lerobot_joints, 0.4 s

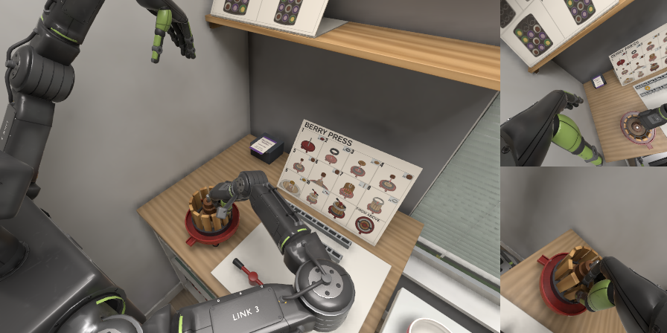R joints 90 42 -94 104 110 -51 -36, 436 -57 1000, 2 4 -100, 1 100 4, 0, tips 16 37 124, 16 57 125, 7 45 63, -11 43 56, -22 42 51. L joints 137 3 -86 29 96 -113 33, 499 93 1439, -22 -3 -97, -97 -9 22, 96, tips 15 12 123, 21 -106 124, 4 -106 125, -13 -107 122, -28 -104 102. Torso joints 459. Base. Camera 107 -417 1651, 58 43 -69, 58 -81 -2
{"right_j1.pos": 89.9, "right_j2.pos": 42.0, "right_j3.pos": -94.3, "right_j4.pos": 104.1, "right_j5.pos": 109.5, "right_j6.pos": -51.4, "right_j7.pos": -35.7, "right_grip.pos": 0, "right_thumb_x.pos": 15.9, "right_thumb_y.pos": 36.8, "right_thumb_z.pos": 124.2, "right_index_x.pos": 16.4, "right_index_y.pos": 57.2, "right_index_z.pos": 125.3, "right_middle_x.pos": 6.7, "right_middle_y.pos": 45.0, "right_middle_z.pos": 63.0, "right_ring_x.pos": -10.5, "right_ring_y.pos": 42.6, "right_ring_z.pos": 55.7, "right_little_x.pos": -22.1, "right_little_y.pos": 41.8, "right_little_z.pos": 50.8, "left_j1.pos": 136.9, "left_j2.pos": 3.2, "left_j3.pos": -86.3, "left_j4.pos": 29.4, "left_j5.pos": 96.0, "left_j6.pos": -112.9, "left_j7.pos": 32.9, "left_grip.pos": 100, "left_thumb_x.pos": 15.1, "left_thumb_y.pos": 12.0, "left_thumb_z.pos": 123.1, "left_index_x.pos": 21.1, "left_index_y.pos": -105.6, "left_index_z.pos": 124.2, "left_middle_x.pos": 4.0, "left_middle_y.pos": -106.2, "left_middle_z.pos": 125.3, "left_ring_x.pos": -12.5, "left_ring_y.pos": -106.9, "left_ring_z.pos": 121.5, "left_little_x.pos": -28.1, "left_little_y.pos": -104.4, "left_little_z.pos": 102.2, "t1.pos": 459.0, "forward.pos": 0.0, "left.pos": 0.0, "turn_left.pos": 0.0}

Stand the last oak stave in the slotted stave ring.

{"right_j1.pos": 89.9, "right_j2.pos": 42.0, "right_j3.pos": -94.2, "right_j4.pos": 104.0, "right_j5.pos": 109.6, "right_j6.pos": -51.5, "right_j7.pos": -35.7, "right_grip.pos": 9, "right_thumb_x.pos": 15.6, "right_thumb_y.pos": 29.4, "right_thumb_z.pos": 124.3, "right_index_x.pos": 15.8, "right_index_y.pos": 64.0, "right_index_z.pos": 125.5, "right_middle_x.pos": 6.7, "right_middle_y.pos": 44.0, "right_middle_z.pos": 64.5, "right_ring_x.pos": -10.6, "right_ring_y.pos": 42.7, "right_ring_z.pos": 57.0, "right_little_x.pos": -21.4, "right_little_y.pos": 40.8, "right_little_z.pos": 52.8, "left_j1.pos": 136.9, "left_j2.pos": 3.2, "left_j3.pos": -86.3, "left_j4.pos": 29.4, "left_j5.pos": 96.0, "left_j6.pos": -112.9, "left_j7.pos": 32.9, "left_grip.pos": 100, "left_thumb_x.pos": 15.0, "left_thumb_y.pos": 12.0, "left_thumb_z.pos": 123.1, "left_index_x.pos": 21.1, "left_index_y.pos": -105.6, "left_index_z.pos": 124.2, "left_middle_x.pos": 4.0, "left_middle_y.pos": -106.2, "left_middle_z.pos": 125.3, "left_ring_x.pos": -12.6, "left_ring_y.pos": -106.9, "left_ring_z.pos": 121.5, "left_little_x.pos": -28.2, "left_little_y.pos": -104.3, "left_little_z.pos": 102.2, "t1.pos": 459.0, "forward.pos": 0.0, "left.pos": -0.1, "turn_left.pos": 0.0}
